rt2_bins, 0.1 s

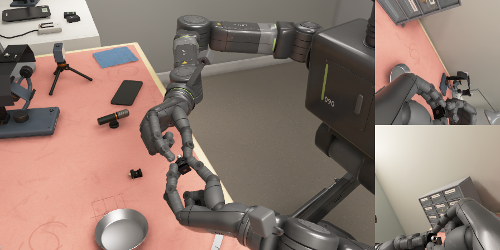R 592 100 222, 7 95 -29, 93 4 36, 8, tips 15 30 124, 15 63 125, 6 44 71, -10 40 65, -22 40 58. L 594 129 214, -8 -97 23, -84 19 51, 14, tips 15 -30 124, 24 -59 125, 7 -61 125, -10 -43 56, -22 -42 51. Camera 771 526 616, -34 -74 -58, -91 42 0

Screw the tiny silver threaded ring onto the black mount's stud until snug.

0 128 128 128 126 114 132 234 128 128 128 128 128 128 128 128 129 128 128 128 128 128 128 128 128 128 128 128 128 254 128 128 128 128 128 128 128 128 128 128 128 128 128 128 128
